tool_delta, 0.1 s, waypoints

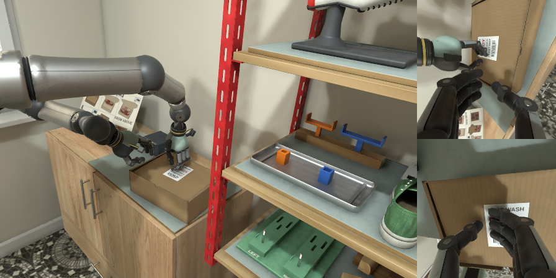R -99 626 1029, -9 99 12, 80 14 -59, 10, tips 0 -15 145, 23 13 146, 0 12 146, -23 12 146. L -200 535 929, 45 67 59, -41 74 -54, 16, tips 0 18 144, 23 -15 146, 0 -15 146, -23 -16 146. Base. Camera 755, 3 44 90, 100 -6 0

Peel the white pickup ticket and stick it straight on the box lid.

R498499506501501500501t500500500i500501500m500501500r500502501 L500499501500500500501t500500500i500500499m500500500r500500500 B500500500
